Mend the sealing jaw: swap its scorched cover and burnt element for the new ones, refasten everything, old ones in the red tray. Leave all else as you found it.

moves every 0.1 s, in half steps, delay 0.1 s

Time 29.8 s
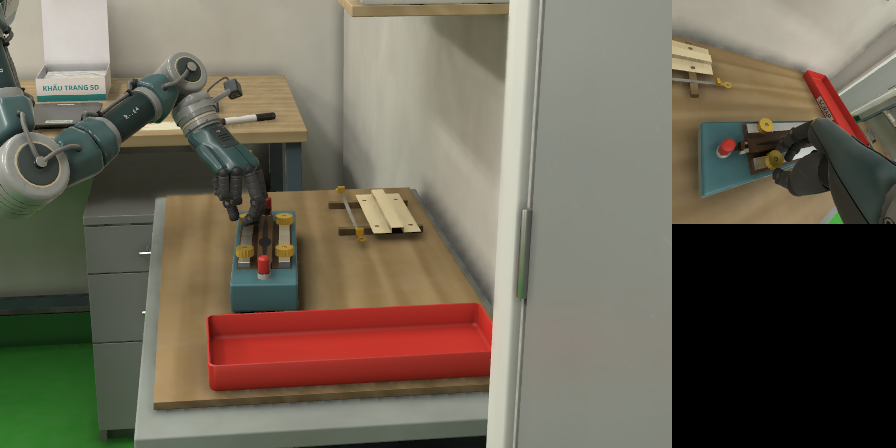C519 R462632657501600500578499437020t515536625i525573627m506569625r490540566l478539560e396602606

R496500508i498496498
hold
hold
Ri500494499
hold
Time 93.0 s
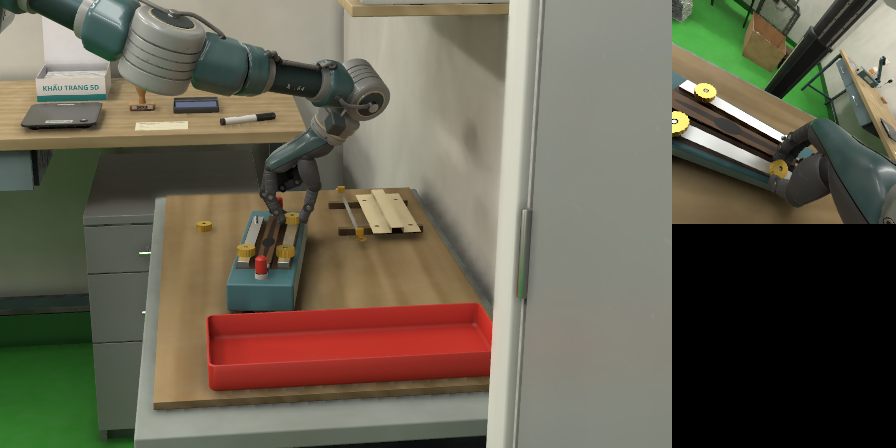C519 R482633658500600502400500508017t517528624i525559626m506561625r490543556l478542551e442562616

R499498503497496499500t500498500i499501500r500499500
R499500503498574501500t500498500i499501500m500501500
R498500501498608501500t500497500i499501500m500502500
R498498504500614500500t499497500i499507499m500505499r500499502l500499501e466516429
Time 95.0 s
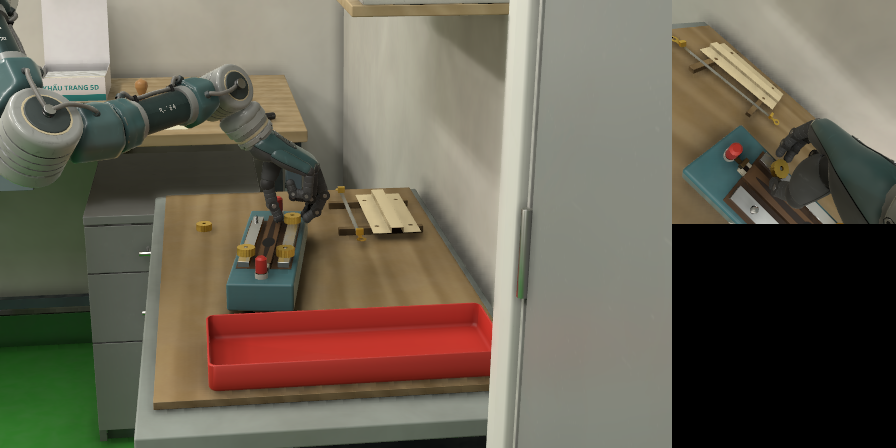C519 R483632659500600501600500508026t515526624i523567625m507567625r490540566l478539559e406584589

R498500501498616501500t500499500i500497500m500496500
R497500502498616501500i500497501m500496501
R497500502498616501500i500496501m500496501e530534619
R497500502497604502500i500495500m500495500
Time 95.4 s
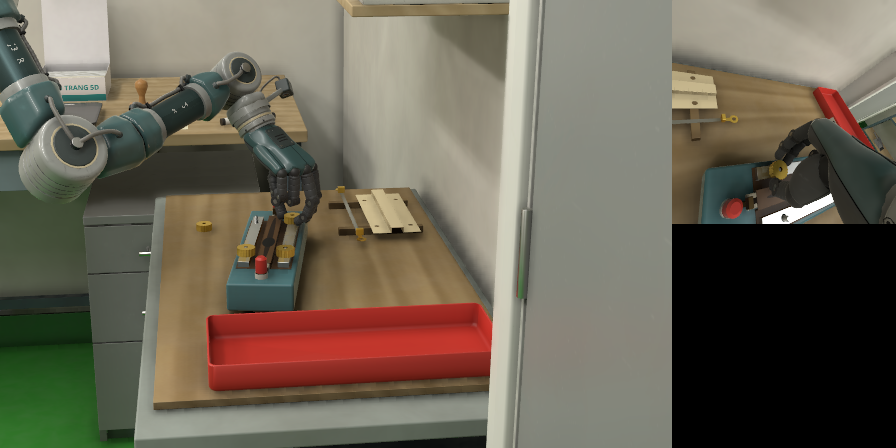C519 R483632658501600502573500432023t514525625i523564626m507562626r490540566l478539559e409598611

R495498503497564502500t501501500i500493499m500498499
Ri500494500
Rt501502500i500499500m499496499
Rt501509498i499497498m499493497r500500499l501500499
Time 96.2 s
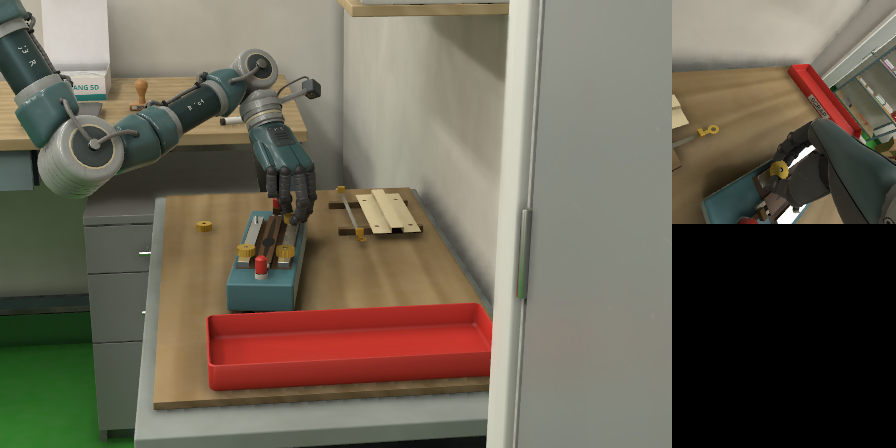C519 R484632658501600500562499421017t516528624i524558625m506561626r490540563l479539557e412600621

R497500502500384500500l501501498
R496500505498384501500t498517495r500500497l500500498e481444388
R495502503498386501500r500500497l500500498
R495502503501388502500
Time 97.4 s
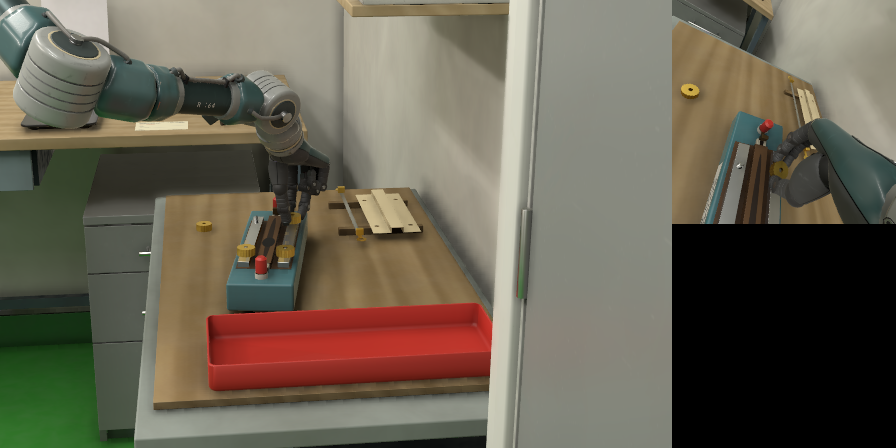C519 R482632659501600500531500595017t516528624i524558625m506560626r490541557l478542551e418564582

R500502500498398501500
R502502499498390501500t498516495r499501499e567502576
R502500499498386501500
R502500499498384501500
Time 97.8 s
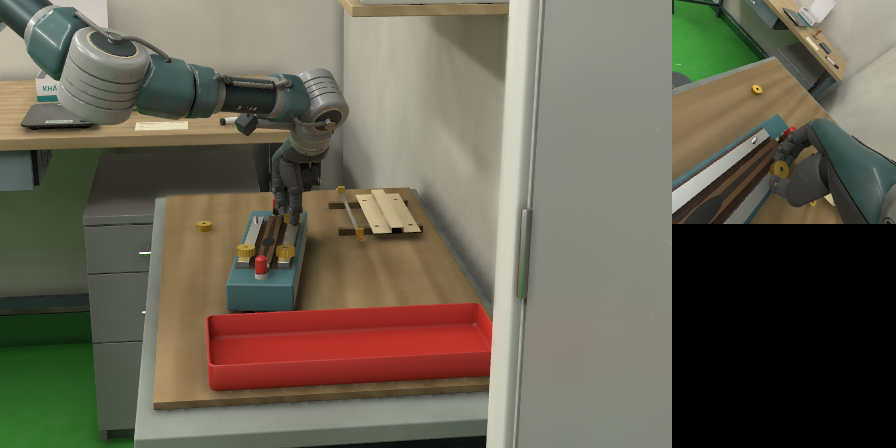C519 R482632658501600500458501591017t516528624i524559625m506561626r490542556l478542551e428566593

R501500502498384501500e565480599
R501500502498384501500
R501500502498384501500
R501500502498384501500t496515496m500489496e532480575
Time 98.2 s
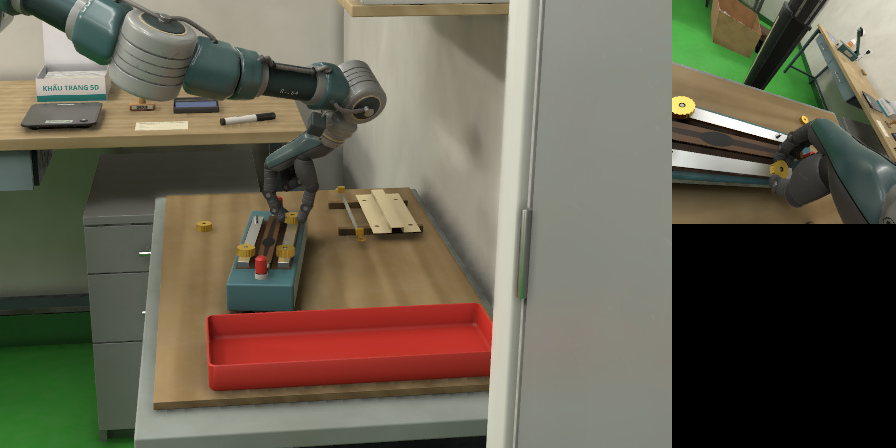C519 R482633658501600501405501530017t516528624i524559625m506561625r490543556l478542551e440563612

R499500503498394501500
R499500503498434501500
hold
hold
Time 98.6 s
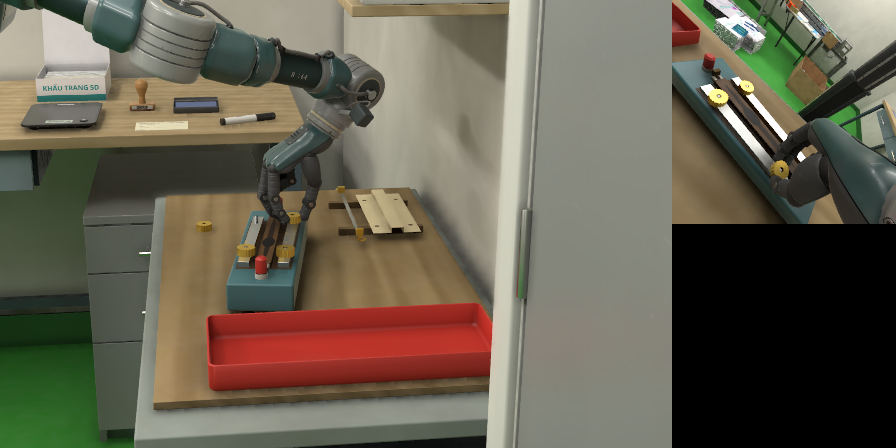C519 R482632657500600501404500472017t515528624i524558625m507561626r490543556l478542551e445559622

R499500506
R499494506t498514496i499494498m499490496
R498486504t498513496m499491496
R498478504t498512497i499495499
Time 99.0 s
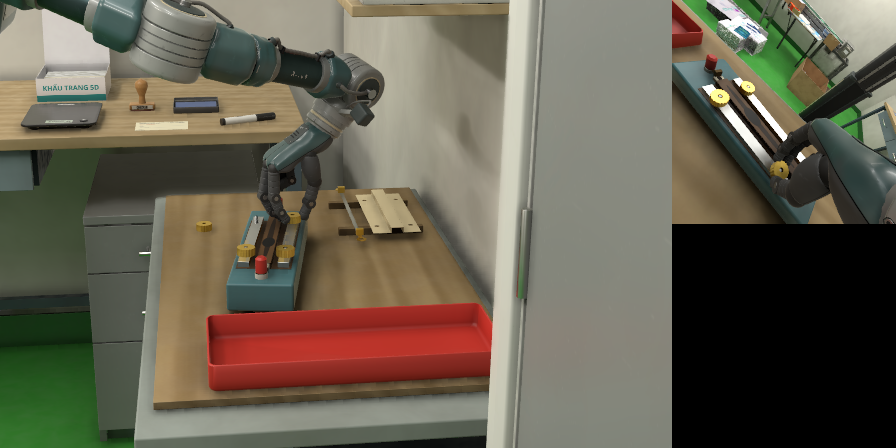C519 R482632657500600500404500471017t514528624i524558625m507561626r490543556l478542551e445559622

R498470504t498511497
R498474504i499496499
Rt503504499i500498499m500494498
R498498501i500498500
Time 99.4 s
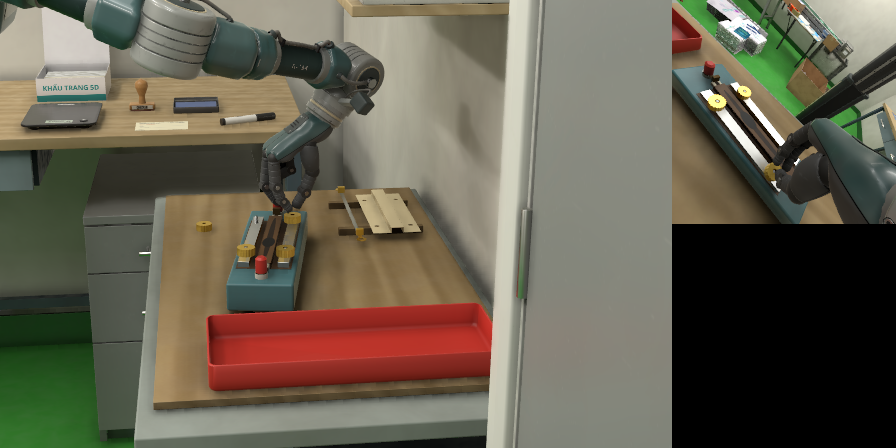C519 R482628658500600500404500471000t512538621i523554624m506553622r490543556l478542551e445558621

Rt502493503i501502502m500504503r500498510l501497508
Rt500497503i501500502m500500503
Rt500499502i500497501m500498502
Rt500504501m500496501r500500503l500500502
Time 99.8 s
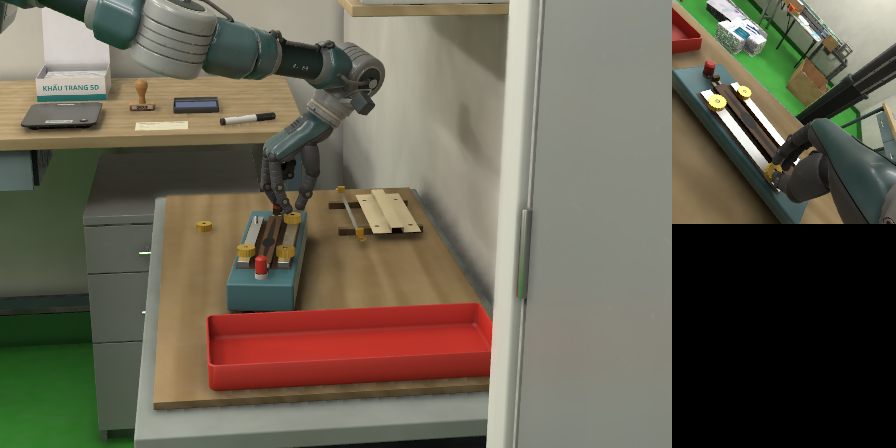C519 R482628658500600500404500471005t515534624i524554626m506554625r490540565l479539558e445558621

Rt500502500i500501500m500504500
Rt500495500i500511500m500511500
Rt500488500i501520501m500516500
Rt500486500i500517500m500515500
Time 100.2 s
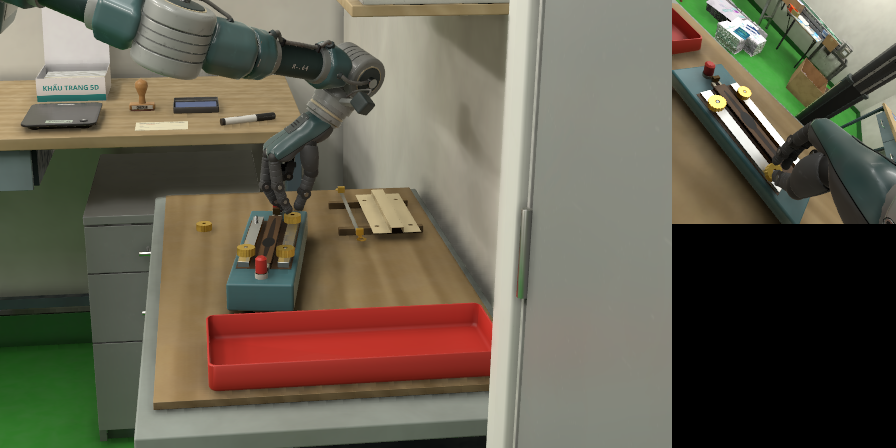C519 R482628657500600500404500471010t515534624i524558626m506559626r490540566l478539559e445558621

hold
hold
hold
hold
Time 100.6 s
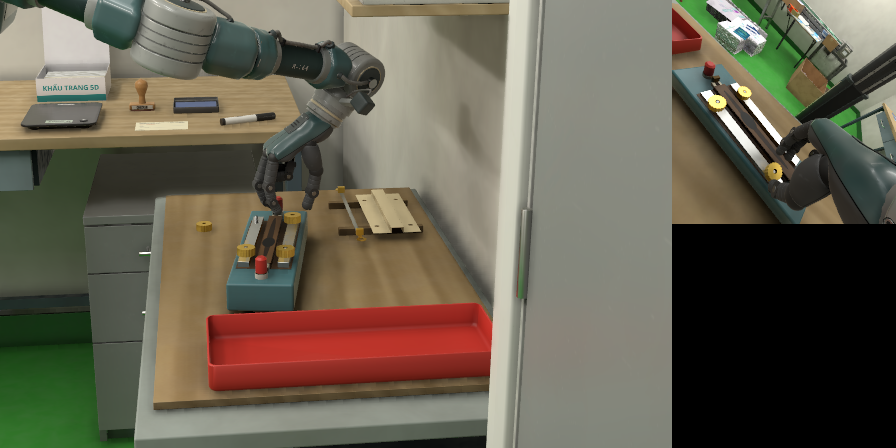C519 R482628657500600500404500471035t515522624i524571626m506572626r490540566l478539559e445558621

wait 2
R498488501499512498500
R498478501500530500500
R498482501500556500500e496496479
R497494502500578500500
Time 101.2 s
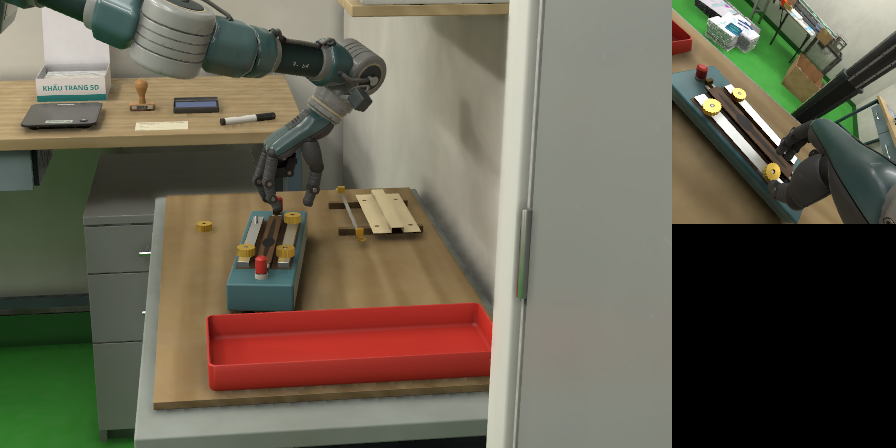C519 R483626658500600500402500481035t515522624i524571626m506572626r490540566l478539559e445557619

R498498501500588500500
R496500501502590499500
R497500502502590499500
R497500502502590499500e460510431
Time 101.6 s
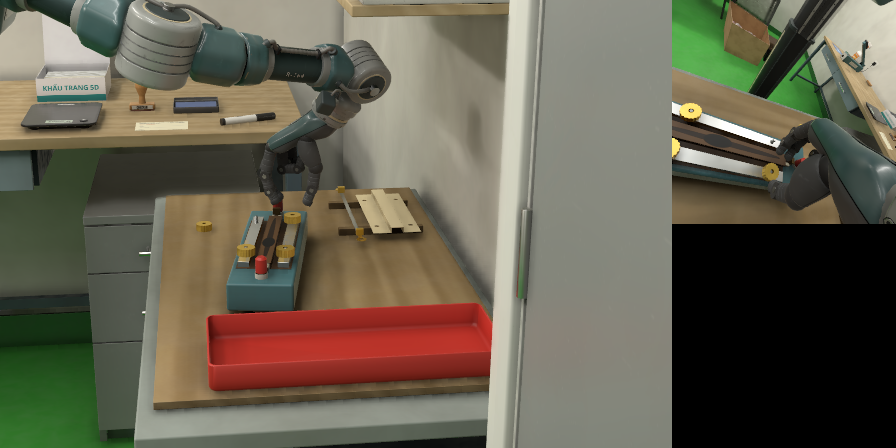C519 R483625658500600500408500540035t515522624i524571626m506572626r490540566l478539559e441559609

R498500501500590500500
R498500501500590500500
R497500502502590499500e448500431
R497498502502590499500
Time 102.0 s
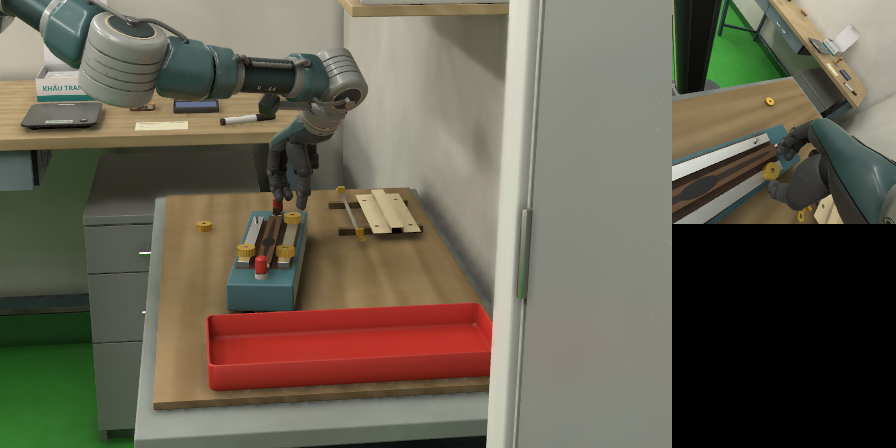C519 R483626658500600499452500588035t515522624i524571626m506572626r490540566l478539559e431561595

R497500502502590499500
R497500502502590499500
R497500502499586498500
R497500502500580500500
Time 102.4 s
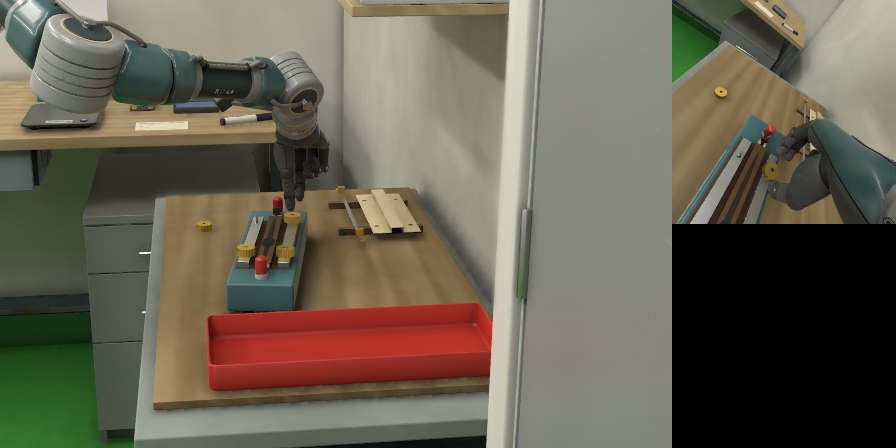C519 R483626658500600500516500599035t515522624i524571626m506572626r490540566l478539559e421560583

R498500504502576499500
R496500505500574500500
R498500504500574500500
R499498503500580500500
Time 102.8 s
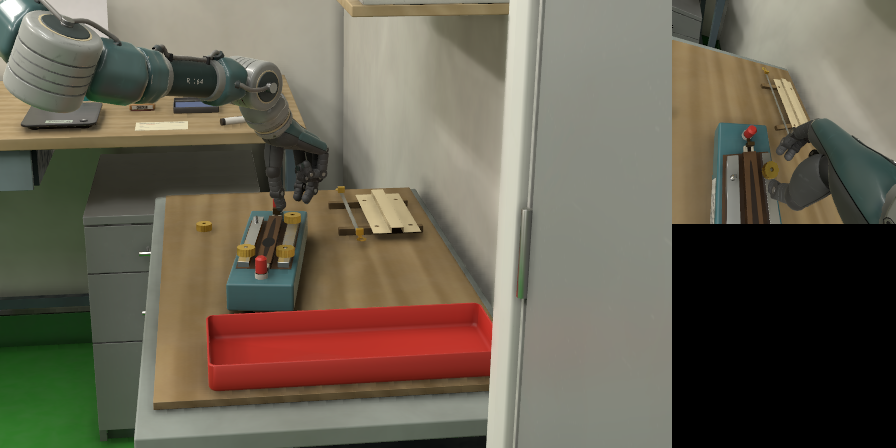C519 R482626658500600500566501575035t515522624i524571626m506572626r490540566l478539559e416559578

R499500503502586499500
R501498502501590497500
R499498503499590498500
R499500503500592500500
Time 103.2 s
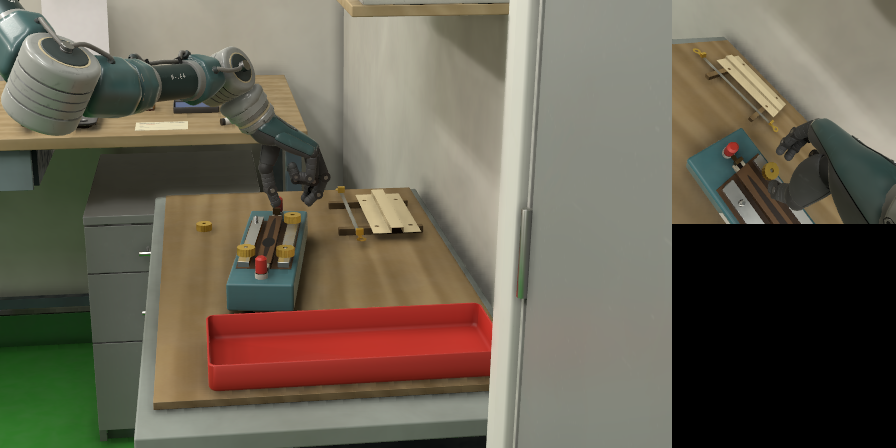C519 R482626658500600501597500524035t515522624i524571626m506572626r490540566l478539559e415567582

R499500503500592500500
R498500501498590501500e531546573
R498504501497584502500
R498514501497560502500
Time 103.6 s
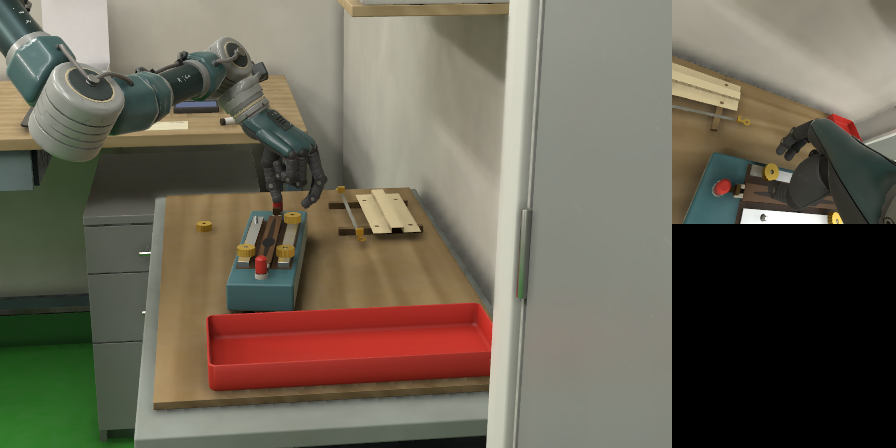C519 R483626658501600501592500460035t515522624i524571626m506572626r490540566l478539559e419578594

R497520502498536501500
R497514499498516501500
hold
R498500501
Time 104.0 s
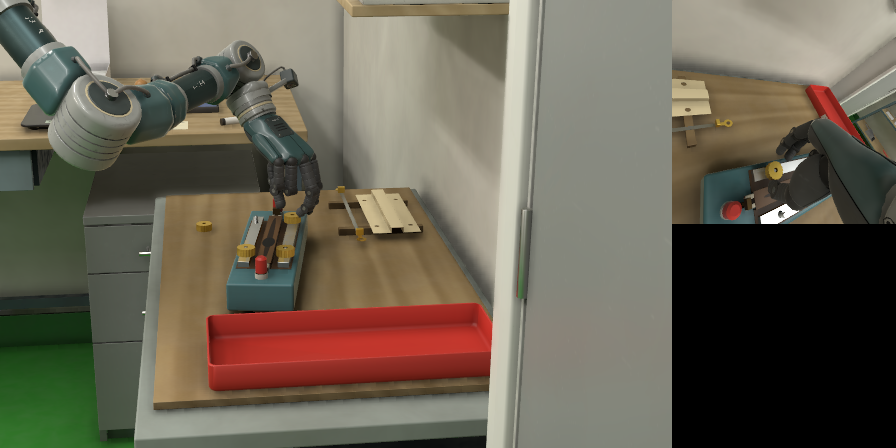C519 R483629658500600500575500434035t515522624i524571626m506572626r490540566l478539559e421583603

hold
hold
R497500502
R498506501
R498514501
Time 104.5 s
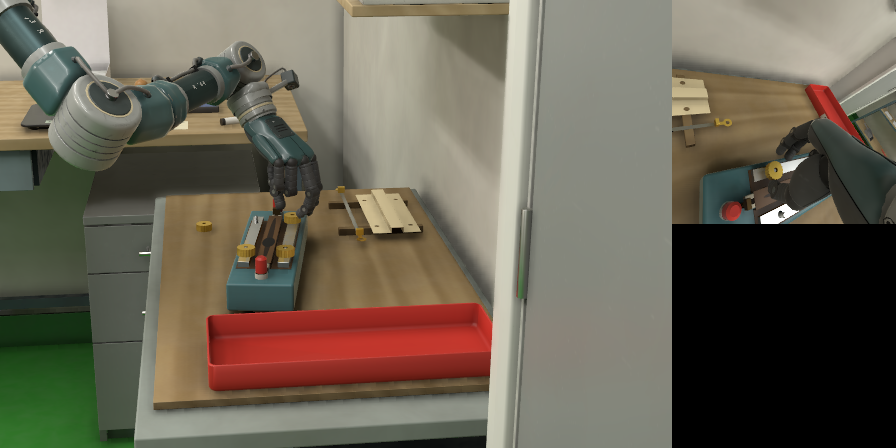C519 R483629658500600500575500434035t515522624i524571626m506572626r490540566l478539559e422583603

R498518501
R497516502
R497510502
hold
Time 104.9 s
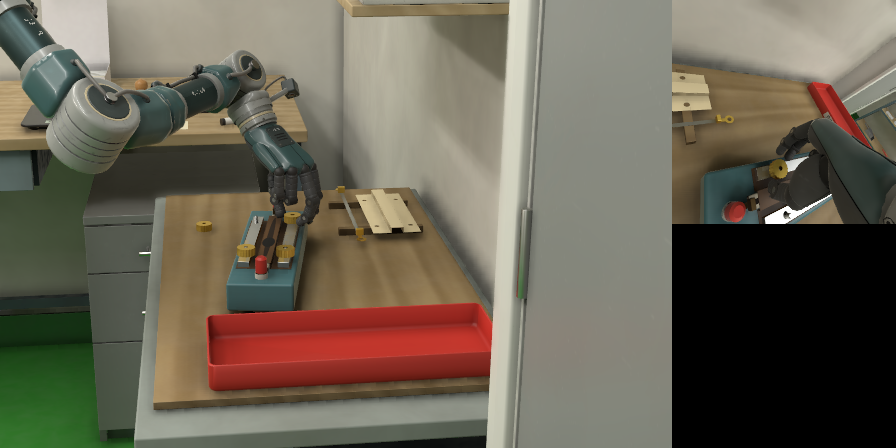C519 R483632658500600500575500434035t515522624i524571626m506572626r490540566l478539559e421584604

hold
Rt500506500i500493500m500494500
hold
Rt500506500i500493500m500494500
Rt500505500i500493500m500494500
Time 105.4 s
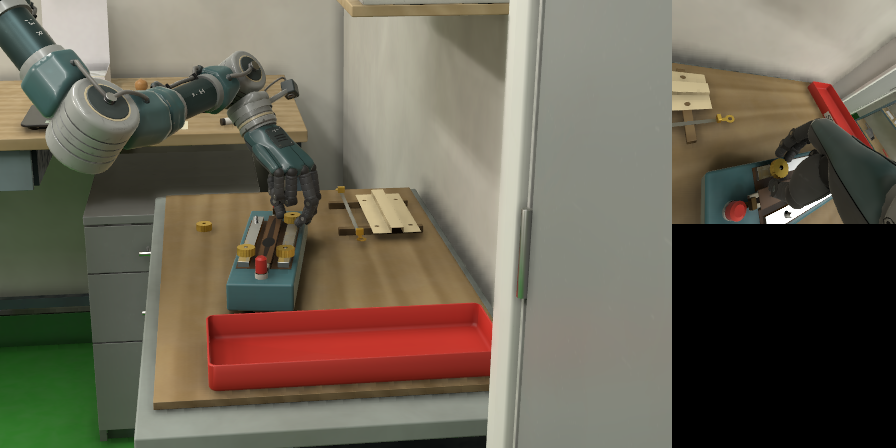C519 R483633658500600500575500434027t515525625i524566626m506567626r490540566l478539559e421584604

Rt500505500i500493500m500494500
Rt501500500i500498500m500494500
Rt501505499i499495499m500498499
Rt501513496i499492497m500495497r500500498l501500498
Rt502521494i498488496m499493496r500500497
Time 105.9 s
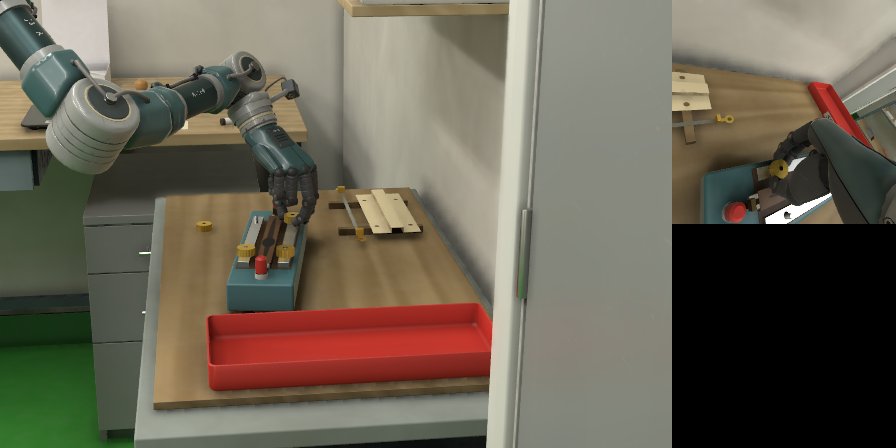C519 R483633658500600500575500434020t515528625i524562626m506562626r490540566l478539559e421584604

Rt502522493m499491496l501501497
R499498503500476500500i497487496r500500497
R499498503500432500500m500491496r500500497l501500498e486462435
R498498501500398500500r500500497l500500498
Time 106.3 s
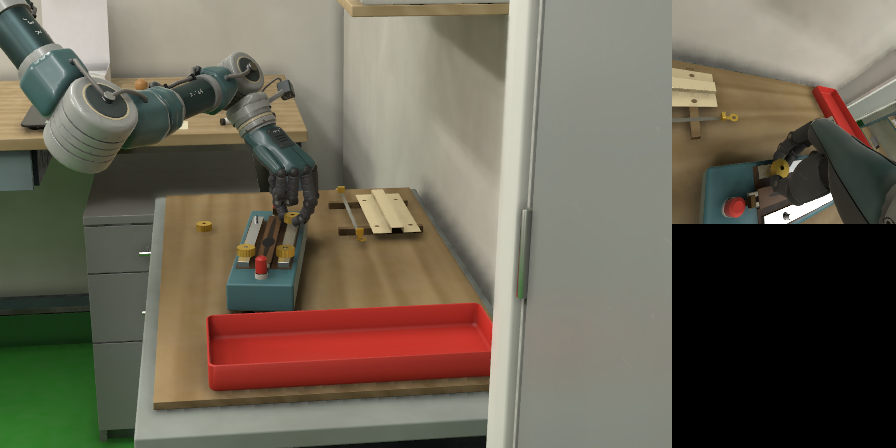C519 R483633658499600500583500444017t514530624i524561626m505561625r490540563l479540556e420584602

R498498501500386500500
R498498504502388499500r500501497l500500498
R498500504502392499500e489430440
R498500504500400500500t500520493i498487495r500501497l500501498
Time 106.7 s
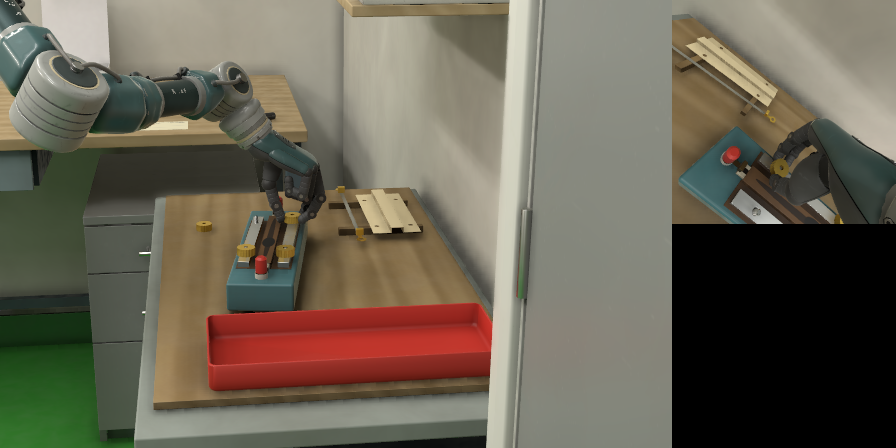C519 R483633658499600500598501520017t516530624i524561626m506561625r490541559l479540554e415572585

R498500504500418500500e517432475
R497500502502432499500e526432488
R493500504502436499500t499521493m500493497r500501498l500501499e529436497
R492500505500438500500
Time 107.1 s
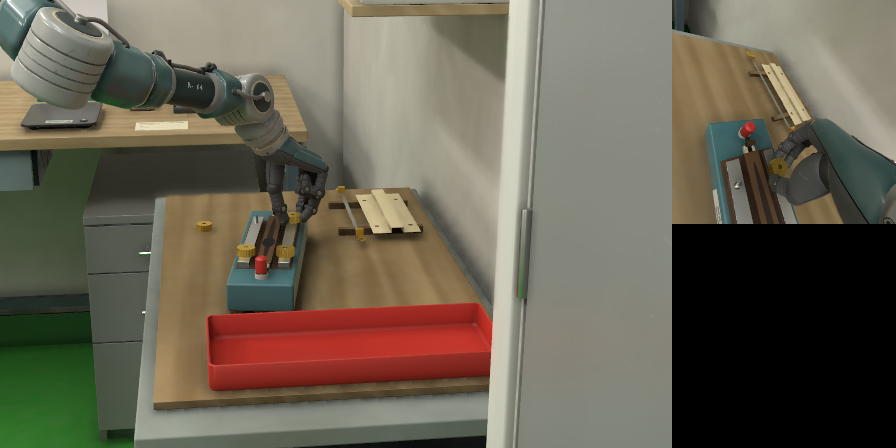C519 R483633658500600500571500570017t517529624i523564627m506559624r490541557l478541552e419557580

R490500507501438502500t498520494m500496499r500501499l500501499
R488500508499438503500t503518494i498481493m500500501
R487500509499436503500t506512497i498480494m500497499e521508522
R483500507499426503500t506511496i499485495m500496498e524516530
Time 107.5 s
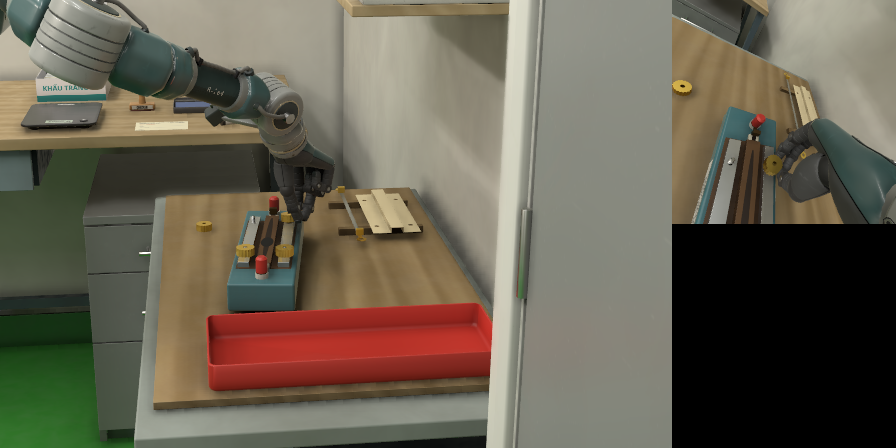C519 R484633658501600500535500594002t510541621i523561626m506555623r490542556l478542551e423552581

R487500502499412503500t507510497e535524546
R488500500499400503500t507511497i497486496m500496499e542524561
R489500498498392501500t507510497e556520578
R491502494497386502500e558512591
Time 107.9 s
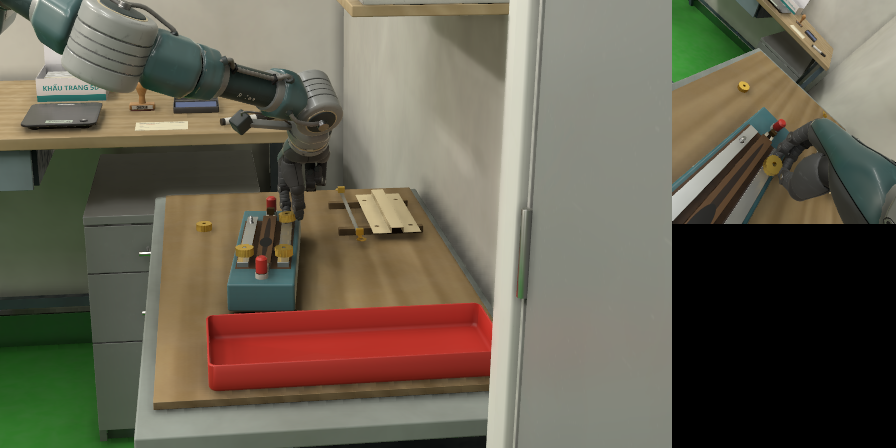C519 R483633660501600501472499596000t510542621i525561627m506553623r490542556l478542551e430555590

R492502491497384502500t507511496i497483494m499495498e559506600
R492502488496384501500e554500601
R496502486496384501500e541494595
R498500487496384501500e535490590
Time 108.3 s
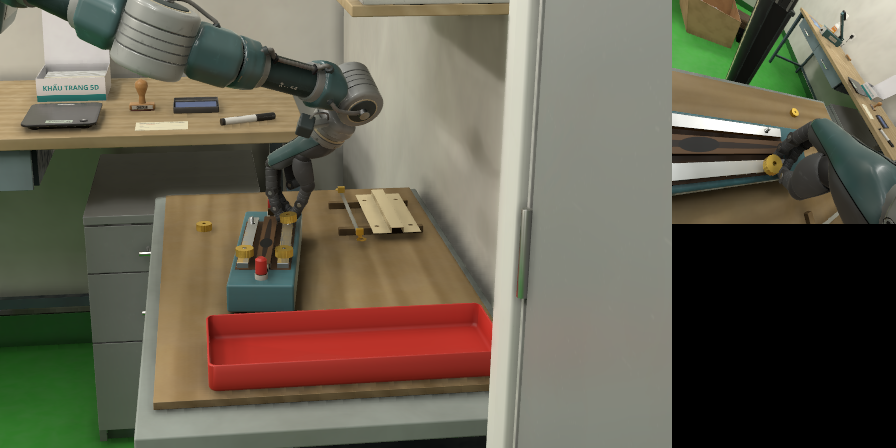C519 R482633660501600502410500544000t510543621i525561627m506553623r490542556l478542551e441556609

R501500490494384499500e528488575
R502500492494406499500i496484495m500494498e518488553
R504500492494448499500t506511496
hold
